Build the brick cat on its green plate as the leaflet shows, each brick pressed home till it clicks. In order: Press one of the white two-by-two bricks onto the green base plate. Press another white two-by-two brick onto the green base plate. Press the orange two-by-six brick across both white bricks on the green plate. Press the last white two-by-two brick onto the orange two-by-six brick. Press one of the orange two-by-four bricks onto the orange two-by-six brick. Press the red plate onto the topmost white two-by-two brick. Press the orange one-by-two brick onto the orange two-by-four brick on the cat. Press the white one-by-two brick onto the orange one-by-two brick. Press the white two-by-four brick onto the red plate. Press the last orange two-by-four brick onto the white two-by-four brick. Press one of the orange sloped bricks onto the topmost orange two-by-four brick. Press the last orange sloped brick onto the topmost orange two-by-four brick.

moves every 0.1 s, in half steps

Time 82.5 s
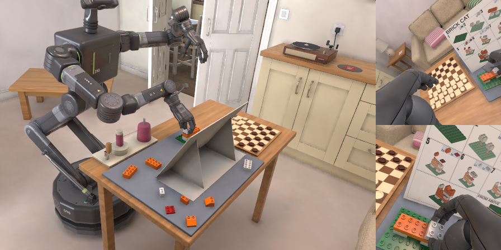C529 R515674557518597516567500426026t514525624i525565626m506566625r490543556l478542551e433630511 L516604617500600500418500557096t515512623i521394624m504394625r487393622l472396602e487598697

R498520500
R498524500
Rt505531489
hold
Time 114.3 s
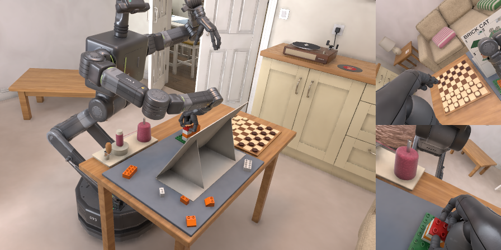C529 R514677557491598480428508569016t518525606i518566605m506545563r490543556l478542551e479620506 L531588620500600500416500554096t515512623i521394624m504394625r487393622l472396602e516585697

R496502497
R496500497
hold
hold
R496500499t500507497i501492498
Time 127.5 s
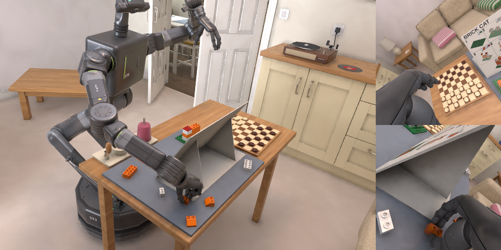C529 R513686450500600500565499576020t515531625i524564625m506565625r490540567l478539560e438622471 L531588620500600500416500554096t515512623i521394624m504394625r487393622l472396602e516585697

Rt500505500i500495500m500496500
Rt500505500i500494500m500496500
Rt500502499i500498499m500499500r500500499
Rt500506498i499497499m500498499l500500499
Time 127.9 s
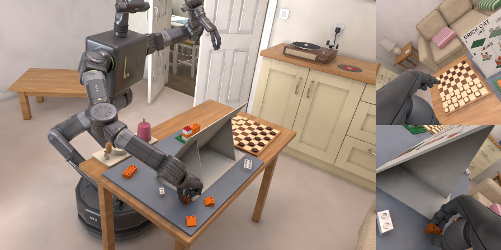C529 R513686450500600500565499576013t515533625i524560626m506561626r490540567l478539560e438622471 L531587620500600500416500554096t515512623i521394624m504394625r487393622l472396602e516585697

Rt501511496i499496498m500497498r500500497l501500497
Rt501514496i499494498m500495498r500500497
Rt501512496r500500497l501501497
R496484501i499493498r500500497l501500497e491488493
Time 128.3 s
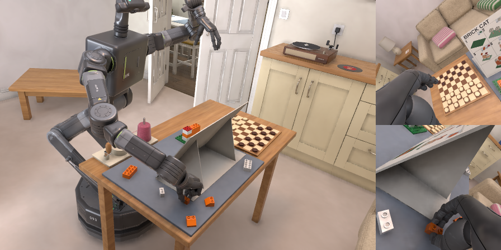C529 R513686450500600500565499576012t515535624i524560626m507562625r490540564l479539557e438622471 L531588620500600500416500554096t515512623i521394624m504394625r487393622l472396602e516585697

R488460500r500500497e476476483
R470432496500502500500r500500497l500500498
R448414493
R431410491500502500500t502512497r500501497l500500498
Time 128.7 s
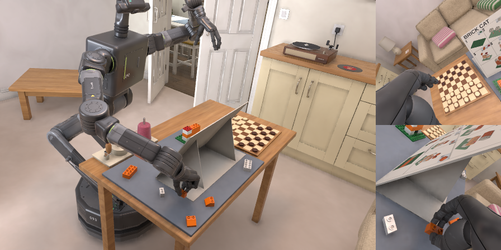C529 R508675450500600500565500576012t515535624i524560626m507562625r490540560l479540554e429616467 L531588620500600500416500554096t515512623i521394624m504394625r487393622l472396602e516585697

R421410490500502500500
R419414501r500501497l500501498
R425418520500502500500
R439424548
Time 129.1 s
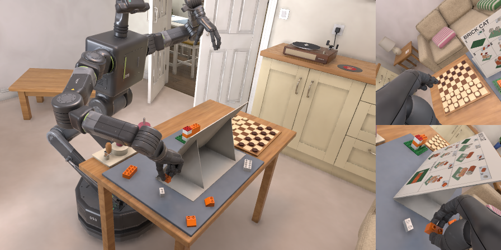C529 R493658450501600500566500575012t515535625i524560626m507562625r490541557l479540552e410609463 L530587620500600500416500554096t515512623i521394624m504394625r487393622l472396602e516585697

R458434577502502502500r499501499l500501499
R479448598
R496464610
R509476614500500500500m499494498r500502499e488484500
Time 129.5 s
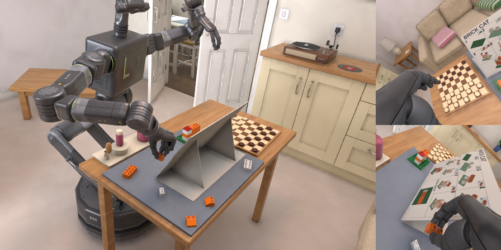C529 R487649464500600500567500574012t515535625i524560626m507562625r490542556l478541551e399605463 L530587620500600500416500554096t515512623i521394624m504394625r487393622l472396602e516585697

R519484617e500494500
R527490615e516502498
R531498615e535506497
R536502612e545506496
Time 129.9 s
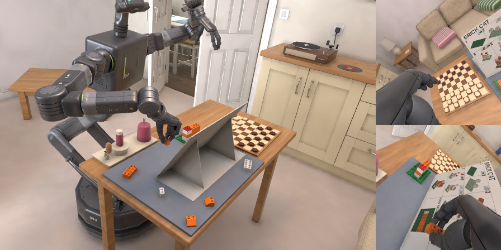C529 R492646489500600500567501574012t515535625i524560626m506561625r490543556l478541551e402604463 L530588620500600500416500554096t515512623i521394624m504394625r487393622l472396602e516585697

R538504610e555512499
R540508610e563514500
R542512608502502498500
R544516609500502500500
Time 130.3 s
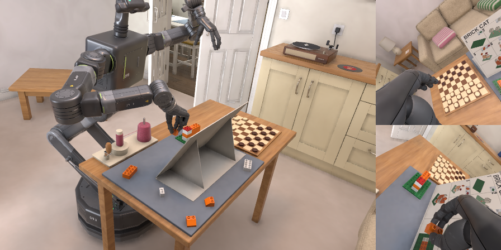C529 R500648510500600500567500574012t515535625i524560626m506561625r490543556l478541551e414607463 L531588620500600500416500554096t515512623i521394624m504394625r487393622l472396602e516586697

R546514607500502500500
R547516605
R546518607
R545520603500502498500
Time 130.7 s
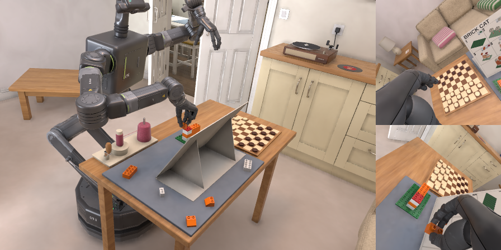C529 R509652531499600500568501573012t515535625i524560626m506561625r490543556l478541551e432611467 L531588620500600500416500554096t515512623i521394624m504394625r487393622l472396602e516585697

R547522603e595516541
R547524603e595514547
R547524603500502500500
R545528601
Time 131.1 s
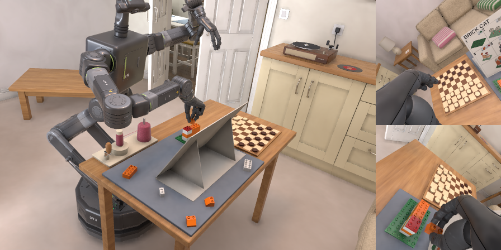C529 R519657552499600500569501573012t515535625i524560626m506561625r490543556l478541551e451614476 L531588620500600500416500554096t515512623i521394624m504394625r487393622l472396602e516585697

R545534599
R537536584500502498500
R526536560
R514528532
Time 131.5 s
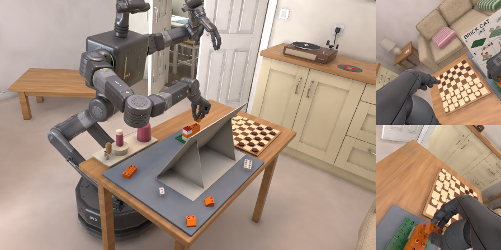C529 R526664568499600499570501572012t515535625i524560626m506561625r490543556l478541551e464619487 L531588620500600500416500554096t515512623i521394624m504394625r487393622l472396602e516585697

hold
R498502502
hold
hold
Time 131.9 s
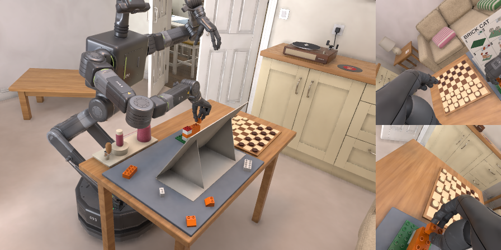C529 R527666570500600500570501572012t515535625i524560626m506561625r490543556l478541551e465621489 L531588620500600500416500554096t515512623i521394624m504394625r487393622l472396602e516585697

hold
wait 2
R496500497
hold
hold
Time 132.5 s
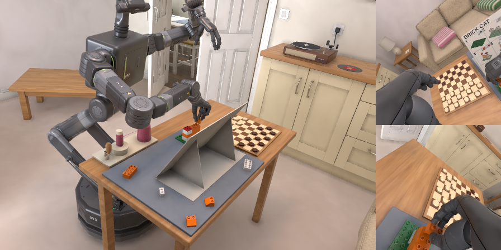C529 R527666570500600500570501572012t515535625i524560626m506561625r490543556l478541551e465621489 L531588620500600500416500554096t515512623i521394624m504394625r487393622l472396602e516585697

R498496498
hold
R498498498t503515495i498491497m500493497
R496504499t504524490i497487495m500489494r500499501
R494510501502502498500t504529487i497484494m499487493
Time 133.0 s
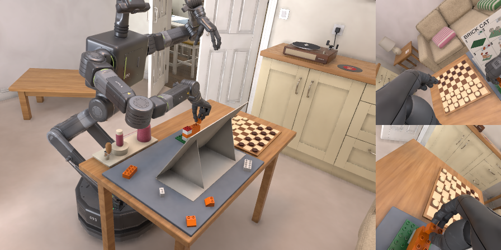C529 R527666570500600500570501572011t516535625i524560626m506561625r490543556l478541551e465621488 L531588620500600500416500554096t515512623i521394624m504394625r487393622l472396602e516585697

R494512501
R496512499t503529487i498483493m499487494r500501500
Ri497483493
hold
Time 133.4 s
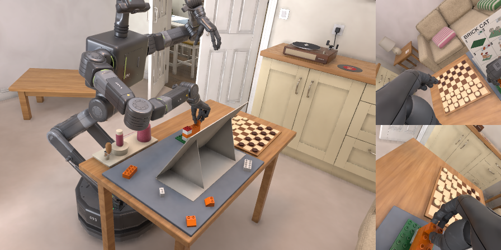C529 R527669570500600501570499571010t516535624i524560626m506560624r490543556l478541551e464623488 L531588620500600500416500554096t515512623i521394624m504394625r487393622l472396602e516585697

hold
R498504500
R498512500
R498514500e502500502
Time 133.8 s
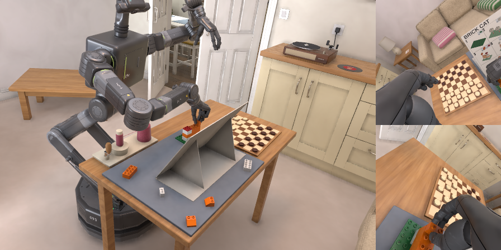C529 R527669570500600501570499571010t516535624i523560625m507560624r490543556l478541551e464623488 L531588620500600500416500554096t515512623i521394624m504394625r487393622l472396602e516585697

R498514500
R498512500
hold
R498508498
R498506498
hold
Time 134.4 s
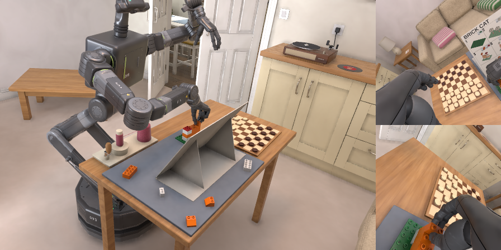C529 R527670570501600501570499571010t515535624i523559625m507560624r490543556l478541551e464622488 L531588620500600500416500554096t515512623i521394624m504394625r487393622l472396602e516585697

hold
R498502500t502523491i499488496m499491496
R498498500t501508498i500496499m500497499
Rt500499500i500501500m500501500
R498496500t500499500i499501500m500501500
Rt500499500i499502500m500502500
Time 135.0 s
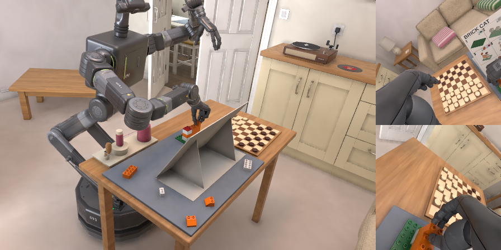C529 R527670570500600501570499571013t516533625i523561626m507561625r490543556l478541551e464622488 L531588620500600500416500554096t515512623i521394624m504394625r487393622l472396602e516585697

R496494499t500498500i499502500m500502500
R496488499t500494500i500506500m500506500r500499501l500499501
R498478498500502500500t500491499i501508499m500508500r500499502l501498503
R499462496500510500500t500493500i501506500m500506501r500499503l501498505
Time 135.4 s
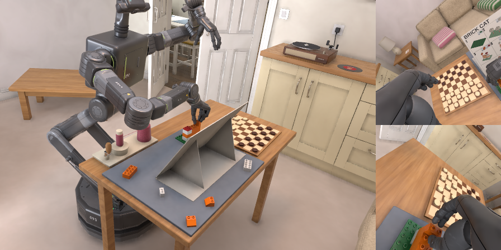C529 R527668570500600500570500571024t515528625i523566625m507567625r490542557l478540552e464621488 L531588620500600500416500554096t515512623i521394624m504394625r487393622l472396602e516585697

R497450494502518500500t500497500m500502501r500498507
R497460494502516500500
R497482496l500500502
Rr500500502l500500502
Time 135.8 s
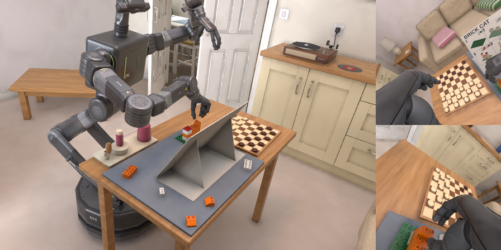C529 R526662569500600501576499565030t515524625i523569625m507569626r490541564l479539556e464619487 L531588620500600500416500554096t515512623i521394624m504394625r487393622l472396602e516585697

Rr500500502
Rl500500502
Rt500499500i500502500m500500499
Rt499491501i499511502m499492494
Rt499478502i496524502m498481478
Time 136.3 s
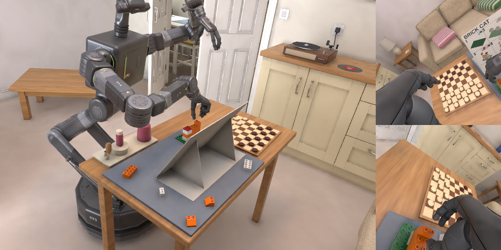C529 R526661569500600501576499564036t515520625i523576627m506564622r490540566l478539559e464619487 L531588620500600500416500554096t515512623i521394624m504394625r487393622l472396602e516585697

Rt500469499i494529499m499476461
Rt500472497i493524496m501484459
Rt501483496i495514496m501495475
Rm501499490
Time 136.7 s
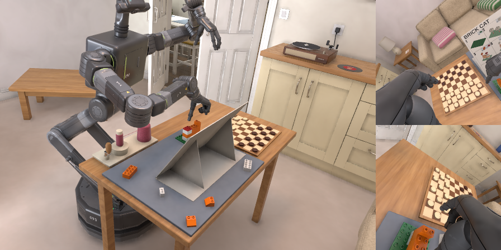C529 R527661569500600501576499564071t515489623i516605624m506544579r490540566l478539559e464619487 L531588620500600500416500554096t515512623i521394624m504394625r487393622l472396602e516585697

Rm500500495
hold
R495476489500508500500t500509501i500495501m500500497
R489440474502524502500t500515502i500489502
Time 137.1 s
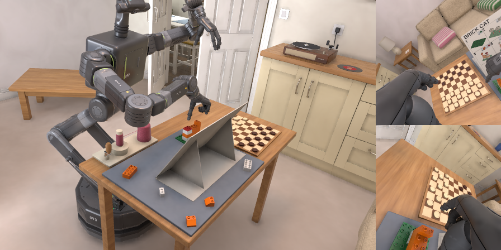C529 R526659568500600501579499562066t515493624i515603625m506544575r490540566l478539559e464618487 L531588620500600500416500554096t515512623i521394624m504394625r487393622l472396602e516585697

R482412453504536503500t500516501i500489501
R476408438504542503500t500513500i500488500
R472416424504542503500t500511500i500488500e457452456
R471424415504542503500i500487500e449454455
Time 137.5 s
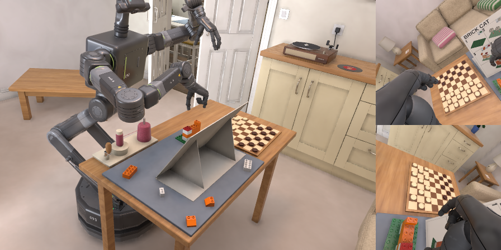C529 R522642556499600504593499538041t515509624i515587625m506544574r490540566l478539559e459610480 L531588620500600500416500554096t515512623i521394624m504394625r487393622l472396602e516585697

R468430407504542503500t500507500i500488500e440458454
R465434401504542503500i500495500e431464455
R463440396504542501500i500496500e425468458
R463448396504542501500t500503500
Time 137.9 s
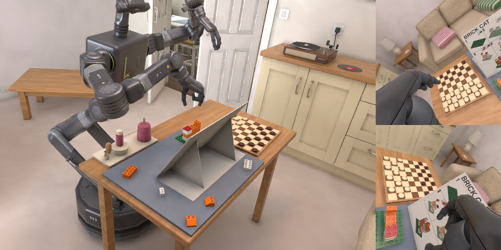C529 R516630537500600508599499510032t515515624i515578625m506544574r490540566l478539559e445603471 L531588620500600500416500554096t515512623i521394624m504394625r487393622l472396602e516585697

R463456394504542501500t500501500i500496500
R464462390504542501500t500506499i500492499m500500497r500500498l501500498
R462470388504542501500t500501500i500501500m500499500r499500500l501500500
R462478388504542501500i500503500m500500501r500500501
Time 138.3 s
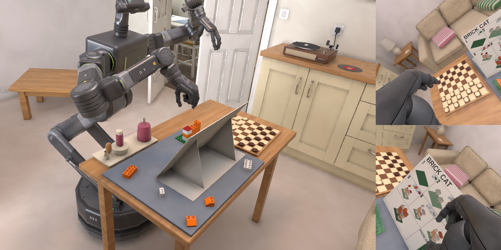C529 R509623515503599511598499481026t515518624i515574625m506543573r490540565l479539558e429600465 L531588620500600500416500554096t515512623i521394624m504394625r487393622l472396602e516585697

R463486386504542501500r500500501
R463494386504542499500l500500501e416494491
R463502386504542499500e412496492
R462510388504542499500e420500497
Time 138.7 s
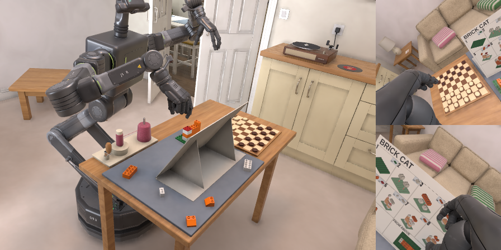C529 R503623495506599512590500457029t515517624i515577625m506544575r490540566l479539559e411599462 L531588620500600500416500554096t515512623i521394624m504394625r487393622l472396602e516586697

R464518392502542498500e431500503
R465526395502542498500
R466540403503542496500
R467560411503542496500
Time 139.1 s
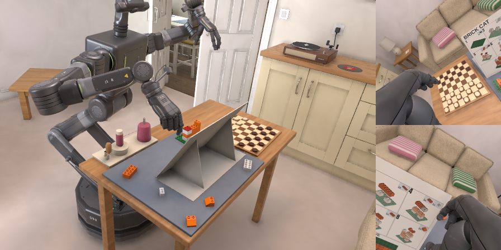C529 R496628474511599513575500433029t515517624i515577625m506544575r490540566l479539560e398600463 L530587620500600500416500554096t515512623i521394624m504394625r487393622l472396602e516585697

R472580424503542496500
R478596439503542496500
R481608457503544496500
R486612472501544496500
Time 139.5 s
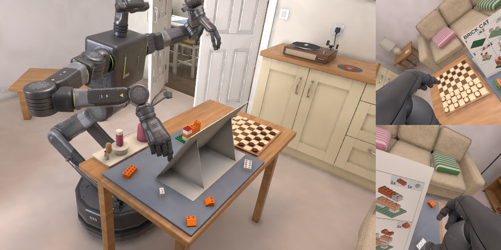C529 R491649461518598510549500413029t515517624i515577625m506544575r490540566l479539560e392602464 L530587620500600500416500554096t515512623i521394624m504394625r487393622l472396602e516585697

R490616483501542496500
R495620489501540496500
R497610494501536496500
R498582498501528496500
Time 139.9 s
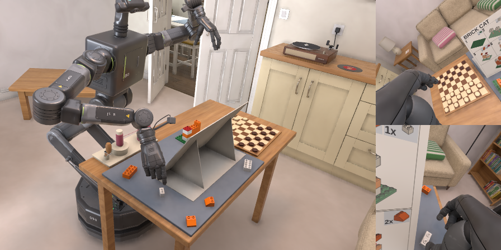C529 R490671458522597506525500403029t515517624i515577625m506544575r490540566l479539560e396608464 L531587620500600500416500554096t515512623i521394624m504394625r487393622l472396602e516585697

R498548500500518498500e520516499
R500520502e512502498
hold
R500496502
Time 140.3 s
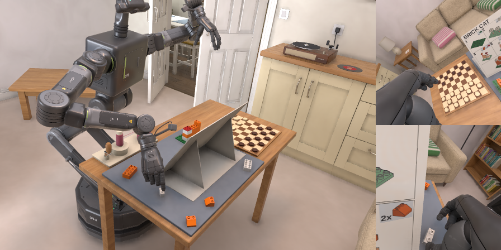C529 R490676458523597505520500402029t515517624i515577625m506544575r490540566l479539560e399610464 L531588620500600500416500554096t515512623i521394624m504394625r487393622l472396602e516585697

R498496502500502500500
hold
hold
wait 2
R502498502
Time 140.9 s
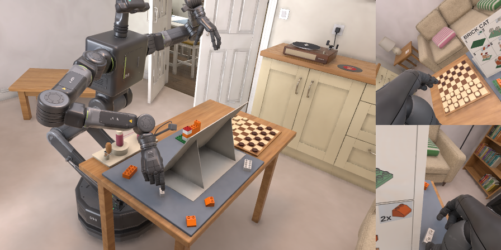C529 R490676458523597504519500402029t515517624i515577625m506544575r490540566l479539560e399610464 L531587620500600500416500554096t515512623i521394624m504394625r487393622l472396602e516585697

hold
hold
R500498502
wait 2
R500522502500498500500
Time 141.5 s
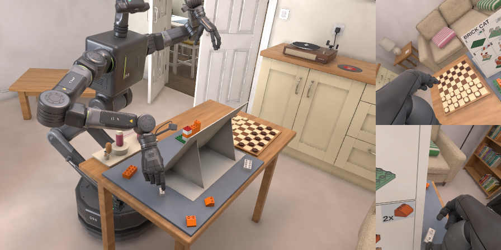C529 R491676458523597504519500402029t515517624i515577625m506544575r490540566l479539560e399610464 L531587620500600500416500554096t515512623i521394624m504394625r487393622l472396602e516585697

R500544502500498498500
R500552502
R498542500
R498524500
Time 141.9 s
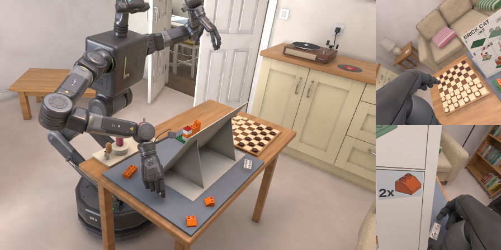C529 R491685458524597505520500402029t515517624i515577625m506544575r490540566l479539560e401613464 L531587620500600500416500554096t515512623i521394624m504394625r487393622l472396602e516585697

hold
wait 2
Rt500505500i500496500
hold
Rt500505500i500496500
